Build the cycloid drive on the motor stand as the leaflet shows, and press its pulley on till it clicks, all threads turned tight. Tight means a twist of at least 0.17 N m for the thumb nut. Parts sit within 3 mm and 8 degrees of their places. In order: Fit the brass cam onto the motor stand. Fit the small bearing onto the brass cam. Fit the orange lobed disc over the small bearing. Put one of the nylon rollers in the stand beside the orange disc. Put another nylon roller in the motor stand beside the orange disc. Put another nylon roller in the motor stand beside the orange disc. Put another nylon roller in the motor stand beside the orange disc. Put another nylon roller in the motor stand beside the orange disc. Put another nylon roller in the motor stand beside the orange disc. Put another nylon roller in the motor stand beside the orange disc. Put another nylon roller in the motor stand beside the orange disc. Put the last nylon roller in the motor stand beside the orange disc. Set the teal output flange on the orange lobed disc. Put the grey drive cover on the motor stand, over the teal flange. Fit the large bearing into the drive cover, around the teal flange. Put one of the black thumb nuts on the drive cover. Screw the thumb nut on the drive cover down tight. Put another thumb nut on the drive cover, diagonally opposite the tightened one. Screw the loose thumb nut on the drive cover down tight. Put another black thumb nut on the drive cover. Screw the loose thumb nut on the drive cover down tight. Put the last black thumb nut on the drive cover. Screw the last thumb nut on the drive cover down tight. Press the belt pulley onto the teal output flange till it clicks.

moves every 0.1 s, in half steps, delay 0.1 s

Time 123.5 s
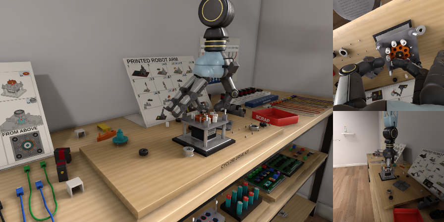C516 R532543402500600500404500472018t500478658i530624657m500519660r470625657e546360396

R471466522500492500500
R451480537500486500500
R430494552500480500500e498512510
R416500564500474500500
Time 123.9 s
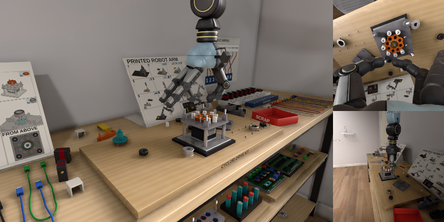C516 R525537407500600500406500465018t500478658i530624657m500519660r470625657e549355396

R406506570500472500500
R405512572500472500500
R414526568500476500500
R428538556501480502500
